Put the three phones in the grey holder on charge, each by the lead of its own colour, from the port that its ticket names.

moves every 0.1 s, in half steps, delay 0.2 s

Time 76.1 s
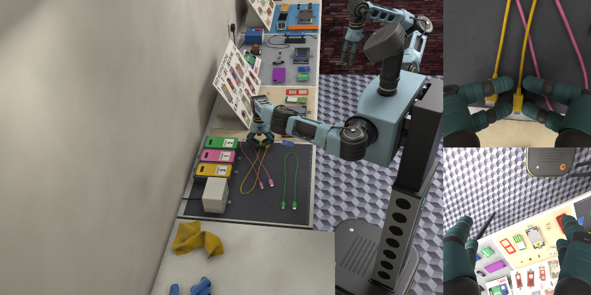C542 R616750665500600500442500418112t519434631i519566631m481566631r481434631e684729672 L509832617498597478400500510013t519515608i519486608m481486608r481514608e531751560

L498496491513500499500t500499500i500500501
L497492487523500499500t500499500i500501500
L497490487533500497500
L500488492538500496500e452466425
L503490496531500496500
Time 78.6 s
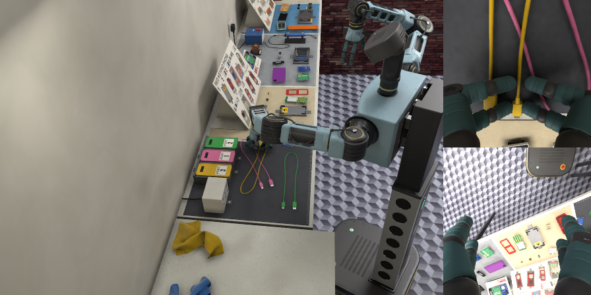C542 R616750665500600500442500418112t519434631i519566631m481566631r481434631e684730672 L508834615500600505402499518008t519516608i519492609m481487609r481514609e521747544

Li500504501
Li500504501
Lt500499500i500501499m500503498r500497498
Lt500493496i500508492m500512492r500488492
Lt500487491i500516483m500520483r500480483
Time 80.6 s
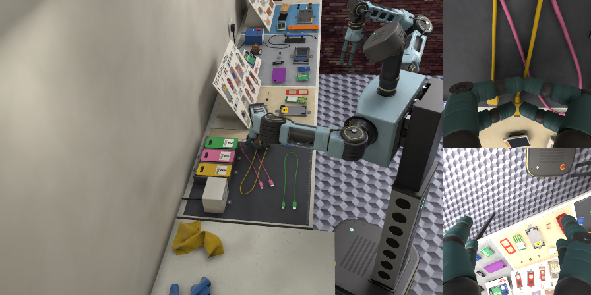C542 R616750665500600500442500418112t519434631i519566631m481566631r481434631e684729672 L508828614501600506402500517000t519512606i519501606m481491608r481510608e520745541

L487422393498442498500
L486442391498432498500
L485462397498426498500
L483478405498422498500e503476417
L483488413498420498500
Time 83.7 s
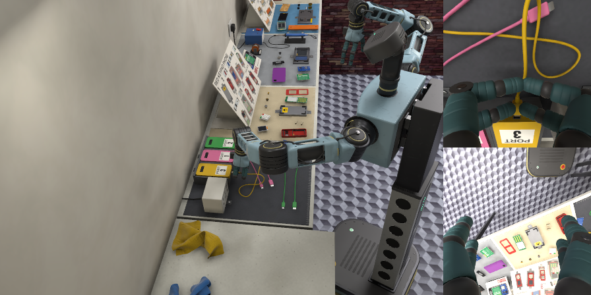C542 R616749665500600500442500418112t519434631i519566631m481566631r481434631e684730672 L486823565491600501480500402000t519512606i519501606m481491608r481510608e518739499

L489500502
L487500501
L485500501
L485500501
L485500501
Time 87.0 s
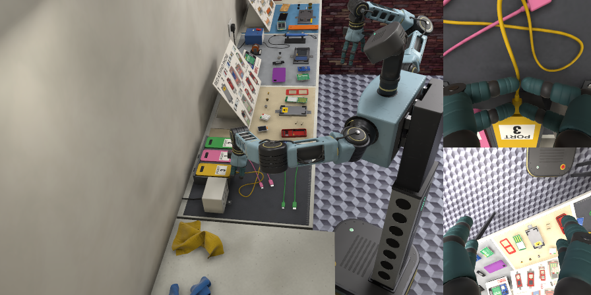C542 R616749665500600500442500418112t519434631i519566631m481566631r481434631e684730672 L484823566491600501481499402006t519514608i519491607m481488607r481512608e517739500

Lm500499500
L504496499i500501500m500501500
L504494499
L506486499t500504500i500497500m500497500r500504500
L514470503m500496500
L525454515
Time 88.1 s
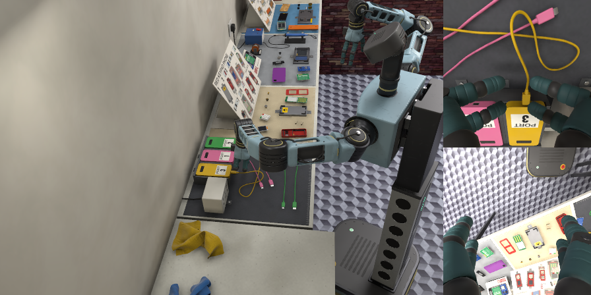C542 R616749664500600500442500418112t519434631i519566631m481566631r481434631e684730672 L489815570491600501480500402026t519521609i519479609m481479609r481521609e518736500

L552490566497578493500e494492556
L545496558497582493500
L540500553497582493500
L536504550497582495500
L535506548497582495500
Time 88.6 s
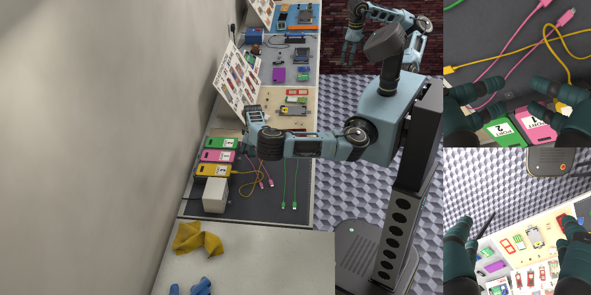C542 R616750665500600500442500418112t519434631i519566631m481566631r481434631e684730672 L500810585495600502441499419026t519521609i519479609m481479609r481521609e516734511

L533508546496582497500
L531510545496582497500
L532512543496582497500
L533516546496582499500
L533520546496582499500
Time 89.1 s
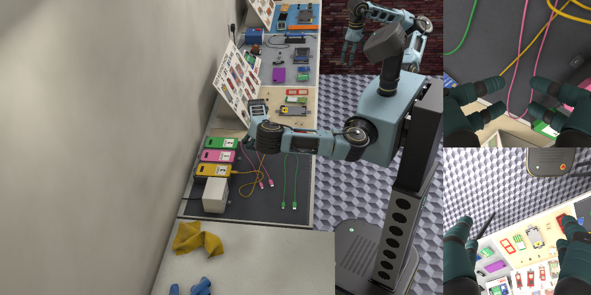C542 R616749665500600500442500418112t519434631i519566631m481566631r481434631e684730672 L506812594499600501410499457026t519521609i519479609m481479609r481521609e516736520

L535528548496580501500
L535538550496572501500
L533548548496558501500
L527554536498538500500
L519552524
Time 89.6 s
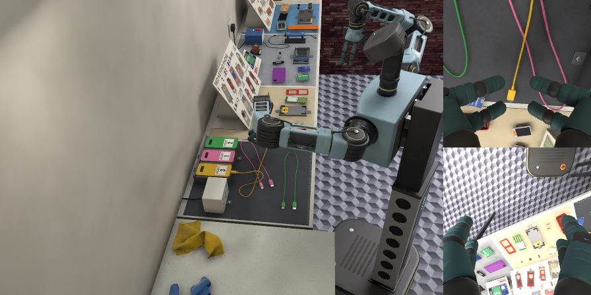C542 R616749665500600500442500418112t519434631i519566631m481566631r481434631e684730672 L513816604500600498401500515026t519521609i519479609m481479609r481521609e517739532

L510536512
L505520503
hold
hold
hold
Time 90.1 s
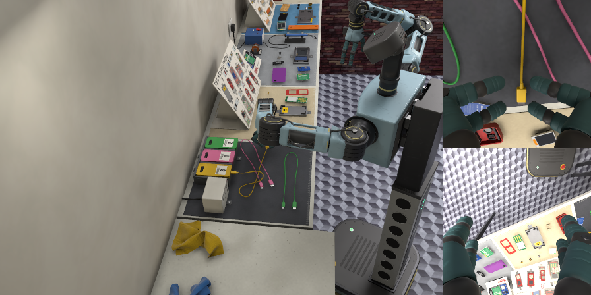C542 R616750665500600500442500418112t519434631i519566631m481566631r481434631e684730672 L517825609500600497405501531026t519521609i519479609m481479609r481521609e519744539

L494514501500498502500t500498500i500502500m500502500r500498500
L489528504t500498499i500503499m500503499r500497499
L489540504t500499500i500501500m500501500r500499500e507520518
L491542502500498500500t500499500m500501500r500499500e507516516
L496538499e506514511
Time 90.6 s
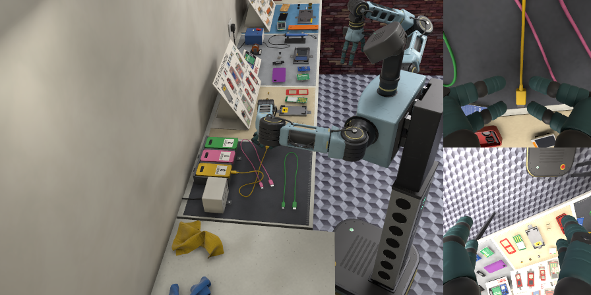C542 R616750665500600500442500418112t519434631i519566631m481566631r481434631e684730672 L516827610499600496405500531023t519520609i519481609m481480609r481520609e519745539

L500532500t500495500i500505500m500505500r500495500e505518507
L500520498t500495500e503510505
Lt500495500m500505500r500495500e502508502
Lt500495500i500505500m500505500r500495500
Lt500495500i500505501m500500501r500501501
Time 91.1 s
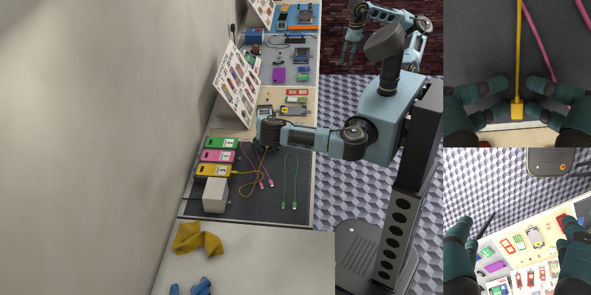C542 R616750665500600500442500418112t519434631i519566631m481566631r481434631e684730672 L515834610499600496405500530018t519517609i519483609m481483609r481517609e520748542

Lt500495500
Lt500495500i500505500
Lt500495500i500505500r500501501
Lt500496500i500505500m500499501
Lt500497498i500505497m500505498r500495498
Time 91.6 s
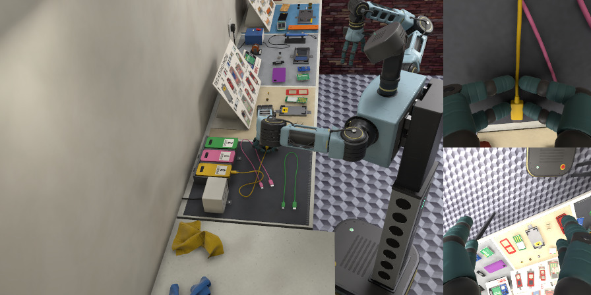C542 R616750665500600500442500418112t519434631i519566631m481566631r481434631e684730672 L515834610499600497405500530002t519509609i519490609m481485608r481515608e520748542

Lt500491491i500515487m500516489r500484489
Lt500485485i500522476m500523479r500477479
Lt500484483i500522473m500524476r500476476
Lt500485485i500521475r500477477
Lm500523477
Li500521476
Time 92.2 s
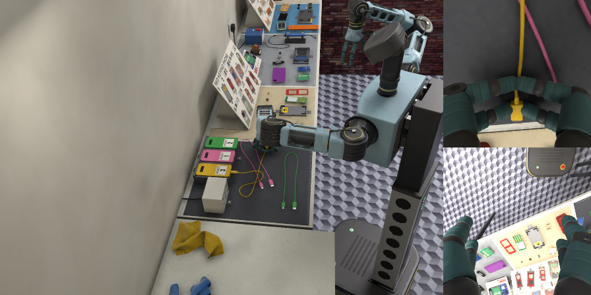C542 R616750665500600500442500418112t519434631i519566631m481566631r481434631e684730672 L515834610499600497405500530000t519505607i519495608m481487607r481512607e520748542

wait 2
L499482494
L497458485
L493428464500498500500
L486410438500492500500
L477408403502476500500
L471416375502458500500
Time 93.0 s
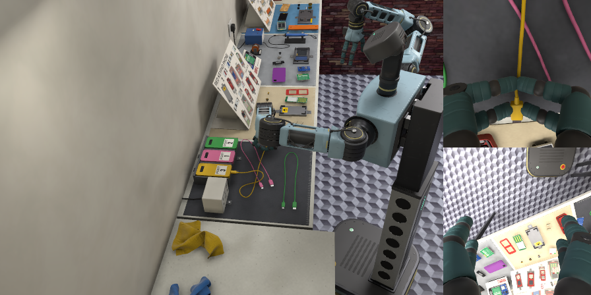C542 R616750665500600500442500418112t519434631i519566631m481566631r481434631e684730672 L514828608499600497404500529000t519505607i519495608m481487607r481512607e519746539

L466434360502440498500
L464452358500428498500
L463470364500420498500e509486369
L465484372500418498500e517492381
L465494382500416498500
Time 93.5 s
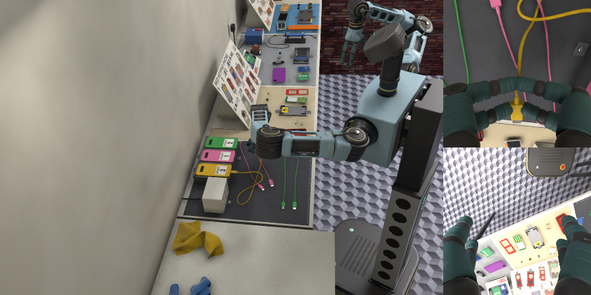C542 R616749665500600500442500418112t519434631i519566631m481566631r481434631e684730672 L509815587499600498400499503000t519505607i519495608m481487607r481512607e516737515

L468502389500416498500
L468508397500414500500
L467514403500416500500
L468518410500416502500
L467522415500416502500
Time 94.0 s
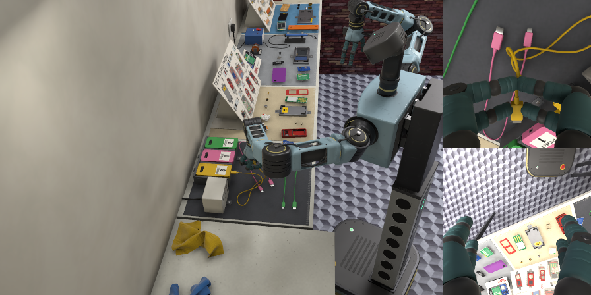C542 R616749665500600500442500418112t519434631i519566631m481566631r481434631e684730672 L502814563501600500416500445000t519505607i519495608m481487607r481512607e520737493

L463528421500416502500
L460534426500418502500
L455542433502426502500
L451548443502438502500
L449546461500458502500
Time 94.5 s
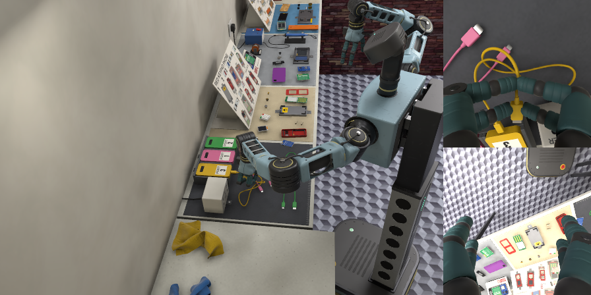C542 R616749664500600500442500418112t519434631i519566631m481566631r481434631e684730672 L495818549500600500454500411000t519505607i519495608m481487607r481512607e525741481

L450536477
L463522490
hold
hold
hold
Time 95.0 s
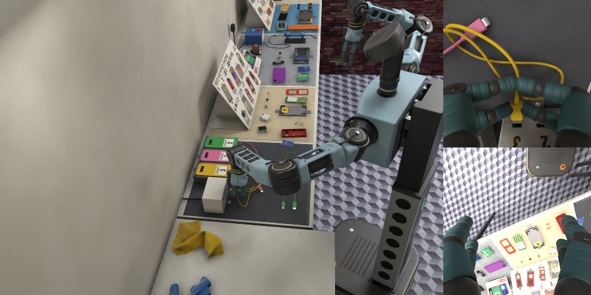C542 R616749665500600500442500418112t519434631i519566631m481566631r481434631e684730672 L485826541499600500480500402000t519505607i519495608m481487607r481512607e525744481

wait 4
L502500500
hold
hold
L502500500
hold
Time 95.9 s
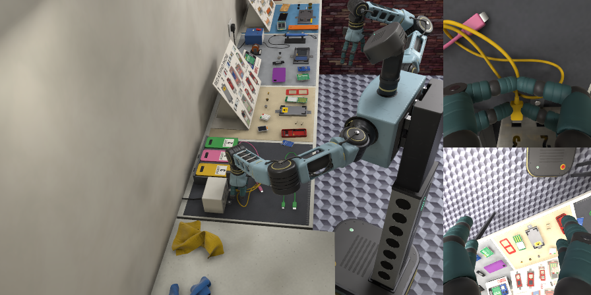C542 R616749664500600500442500418112t519434631i519566631m481566631r481434631e684730672 L484826542499600500480500402000t519505607i519495608m481487607r481512607e525744482

L498500502502500502500
L496500501501502504500
L491500502
L487500501
L485500501
L485500501
L485500503
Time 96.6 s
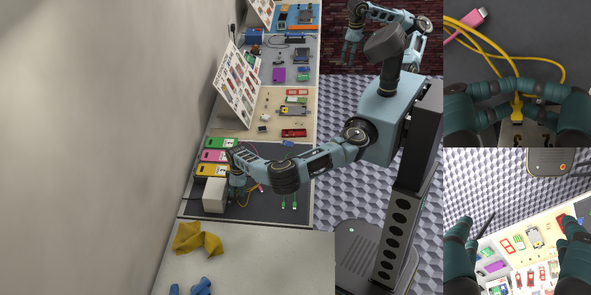C542 R616749664500600500442500418112t519434631i519566631m481566631r481434631e684730672 L483827542497600500480500402000t519505607i519495608m481487607r481512607e524744482

L485498503
L481500502
L479500504
L479500504
L479500504
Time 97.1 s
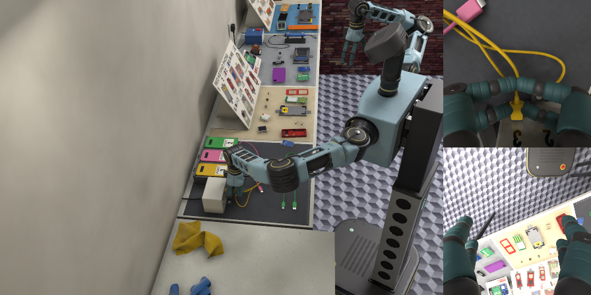C542 R616749664500600500442500418112t519434631i519566631m481566631r481434631e683729672 L481827542497600500480500402000t519505607i519495608m481488607r481512607e523744484

L498502500
hold
hold
L498500500
L498500500
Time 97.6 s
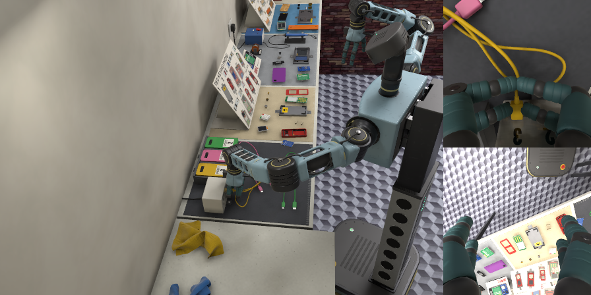C542 R617749664500600500442500418112t519434631i519566631m481566631r481434631e683729672 L480827543496600501480500402000t519505607i519495608m481488607r481512607e523744484

hold
L500500500500500500500
hold
hold
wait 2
Lt500488489i500518481m500520482r500480482
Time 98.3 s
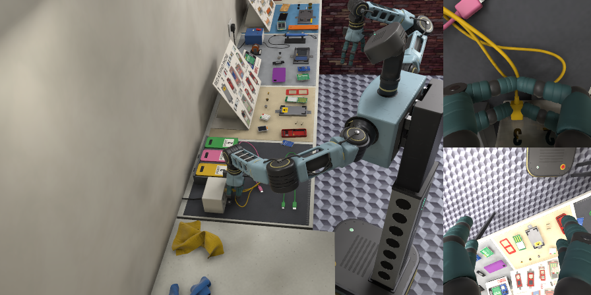C542 R616749664500600500442500418112t519434631i519566631m481566631r481434631e683729672 L480827543496600501480500402000t519505607i519495608m481487607r481512607e523744484

L498500500t500499496i500506493m500511493r500490493
Lt500509501i500492500m500499500r500501500
Lt500512502i500488502m500496502r500505502
Lt500512503i500487503m500495502
Lt500506501i500491502r500504501
Lt500501500i500497500r500502500
Lm500499500r500501500
L504496499i500501500m500501500r500499500
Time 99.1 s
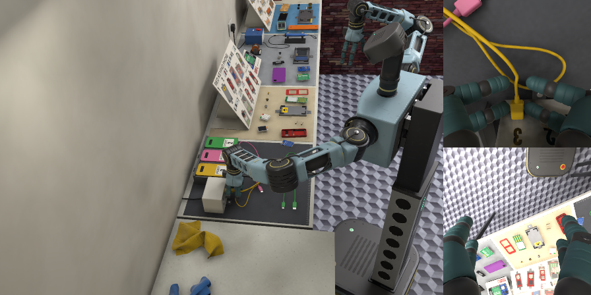C542 R616749665500600500442500418112t519434631i519566631m481566631r481434631e683730672 L480827543497600500480500402019t519518609i519483609m481483609r481517609e523744484

L504492499t500503500i500498500m500498499r500502500
L509478498t500504500i500497500m500497499r500503500
L517460495
L532436492i500498500m500498500
L550412488
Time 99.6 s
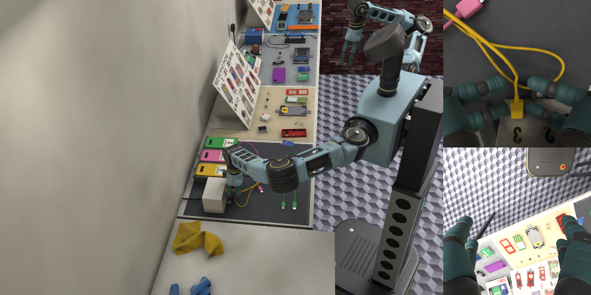C542 R616749664500600500442500418112t519434631i519566631m481566631r481434631e684730672 L480826543497600500480500402021t519519609i519482609m481482609r481518609e524744483

L573394484500508500500
L592384482500520498500
L602390482498540498500
L600406482498558498500
L590424482496572497500
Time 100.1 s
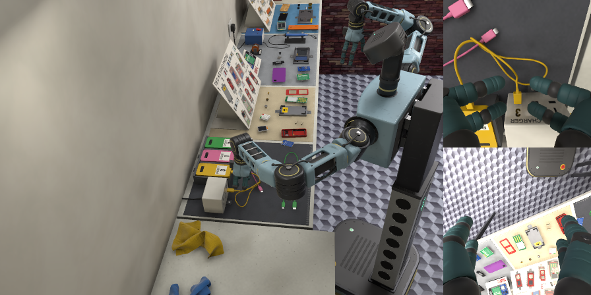C542 R616749664500600500442500418112t519434631i519566631m481566631r481434631e684730672 L488812541496600501478500402026t519521609i519479609m481479609r481521609e530743474

L579436484496580497500
L570446486497582495500
L566452487497584495500
L564456489496584497500
L560458488498582498500
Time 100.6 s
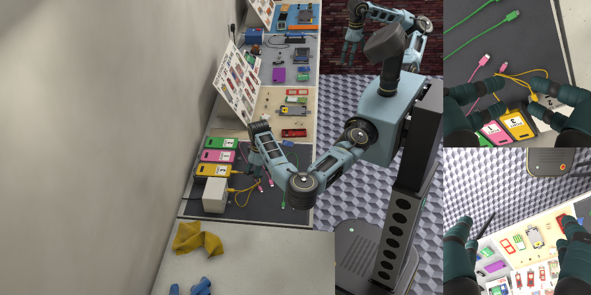C542 R616749664500600500442500418112t519434631i519566631m481566631r481434631e683729672 L507794538497600502437499422026t519521609i519479609m481479609r481521609e537745466

L555460489498578498500
L551464490498572498500
L544464493498558498500
L536466493498542500500
L526474495498526500500
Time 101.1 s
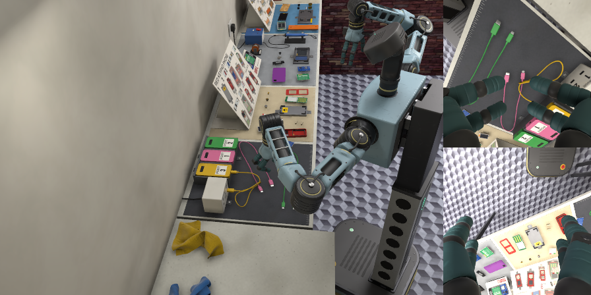C542 R616749664500600500442500418112t519434631i519566631m481566631r481434631e683729672 L518786536499600501406500465026t519521609i519479609m481479609r481521609e540746463

L515484495
hold
hold
L502498498
hold
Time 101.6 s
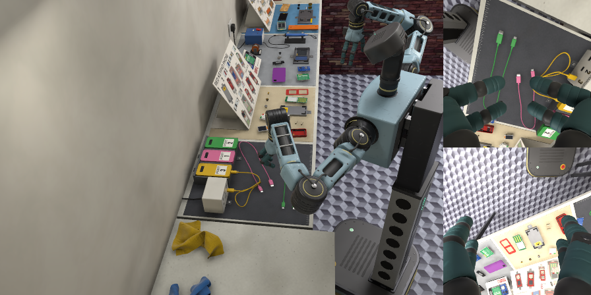C542 R616749665500600500442500418112t519434631i519566631m481566631r481434631e683729672 L523782535499600500401500483026t519521609i519479609m481479609r481521609e541745463

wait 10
B500501503
B500502511
B500503521
B500504532
B501506541
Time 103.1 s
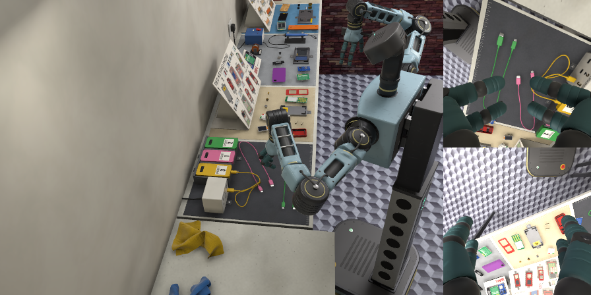C542 R614750664500600500444500417112t519434631i519566631m481566631r481434631e682730672 L523782532500600500402500481026t519521609i519479609m481479609r481521609e542745461

B501507550
B500508558
B500509565
B500511571
B500511576
